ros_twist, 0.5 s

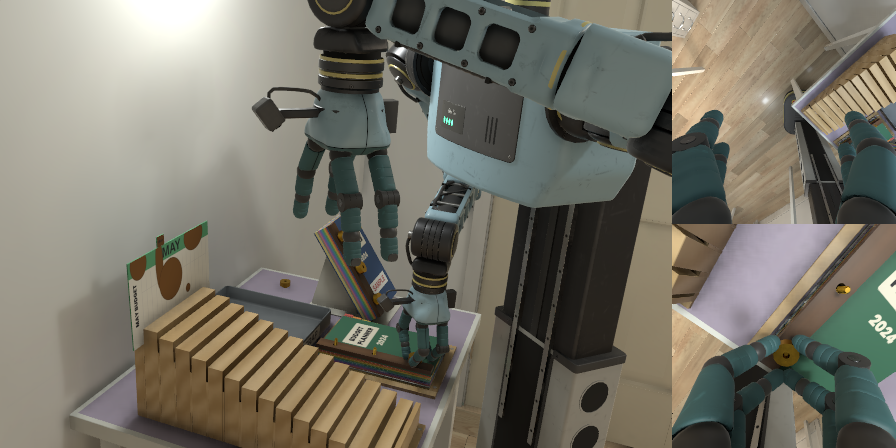R 100 -98 58, 1 0 -100, -6 -100 0, 10, tips 19 -11 129, 19 15 130, -19 5 127, -19 -6 127. L 417 217 443, 0 0 -100, 0 -100 0, 112, tips 19 66 131, 19 -66 131, -19 -66 131, -19 66 131. Base. Camera 681 778 663, -39 -86 -33, -92 40 6

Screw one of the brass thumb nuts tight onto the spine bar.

right_twist: {linear: {x: 0.004, y: 0.011, z: 0.001}, angular: {x: 0.02, y: 0.00, z: -0.69}}
right_gripper: {position: 0.000}
right_thumb: {thumb_x: 0.000, thumb_y: 0.000, thumb_z: 0.000}
right_index: {index_x: 0.000, index_y: 0.006, index_z: 0.005}
right_middle: {middle_x: 0.000, middle_y: 0.004, middle_z: 0.003}
right_ring: {ring_x: 0.000, ring_y: -0.004, ring_z: 0.003}
left_twist: {linear: {x: -0.001, y: -0.002, z: 0.001}, angular: {x: 0.00, y: 0.00, z: 0.00}}
left_gripper: {position: 0.112}
left_thumb: {thumb_x: 0.000, thumb_y: 0.000, thumb_z: 0.000}
left_index: {index_x: 0.000, index_y: 0.000, index_z: 0.000}
left_middle: {middle_x: 0.000, middle_y: 0.000, middle_z: 0.000}
left_ring: {ring_x: 0.000, ring_y: 0.000, ring_z: 0.000}
cmd_vel: {linear: {x: 0.000, y: 0.000}, angular: {z: 0.000}}
